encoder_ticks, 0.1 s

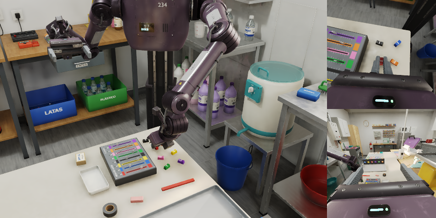R joints -28 25 49 143 -54 7 -125, 431 -260 359, 84 53 -7, 54 -84 7, 110. L joints 85 11 -129 61 -46 52 -171, 466 36 19, -48 -39 -79, -64 77 0, 10. Torso joints 859. Camera 1438 161 752, -86 -8 -50, -10 100 0
1727,2333,2605,3674,1428,2125,624,110,3018,2174,583,2739,1520,2635,100,10,859

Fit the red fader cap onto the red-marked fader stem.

1727,2333,2605,3675,1428,2125,624,110,3026,2202,607,2771,1514,2613,124,0,859
